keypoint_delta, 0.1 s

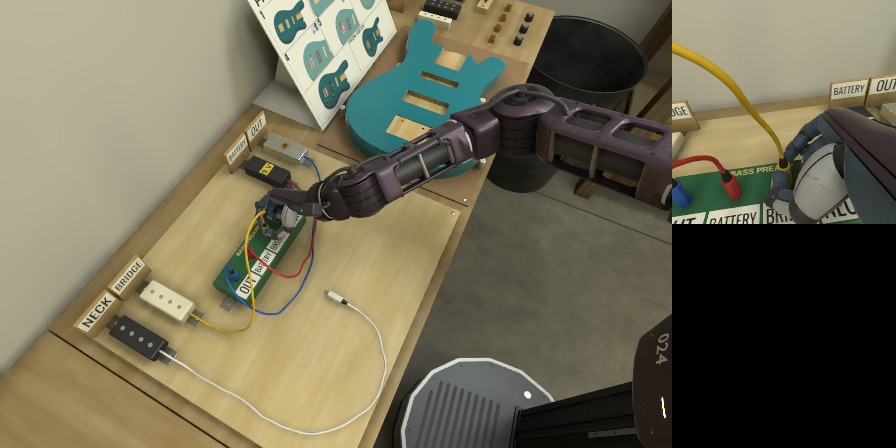R -121 605 345, -57 70 -43, -60 -1 80, 1, tips 15 30 91, 15 50 92, 6 38 53, -9 36 47, -18 35 43. Base. Camera 656, 1 86 51, 100 -1 0

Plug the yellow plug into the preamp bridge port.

R500505499497500503503500496t502517490i504483489m500500500r500499500l500500500
